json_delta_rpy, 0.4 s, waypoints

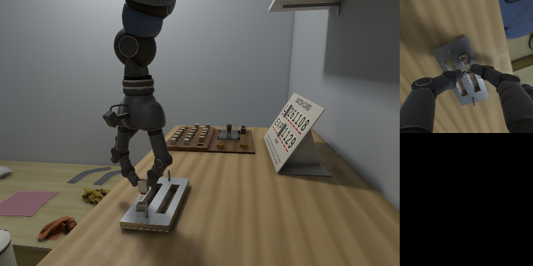R 172 -636 885, 0 0 -100, 39 92 0, 63, tips 0 -18 176, 15 17 178, -15 118 160. Base. Camera -299 -848 1122, 94 18 -27, 19 -98 -1

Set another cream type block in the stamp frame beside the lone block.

{"arm": {"position": {"x": -0.1, "y": -0.8, "z": -7.5}, "rotation": {"roll": 0.0, "pitch": 0.2, "yaw": -0.1}, "grip": 0.31, "thumb": {"thumb_x": 0.0, "thumb_y": 4.6, "thumb_z": -1.7}, "index": {"index_x": 0.0, "index_y": -7.1, "index_z": -2.2}, "middle": {"middle_x": 0.0, "middle_y": 0.3, "middle_z": -0.2}}, "base": {"forward": -0.1, "left": 0.0, "turn_left": -0.1}}
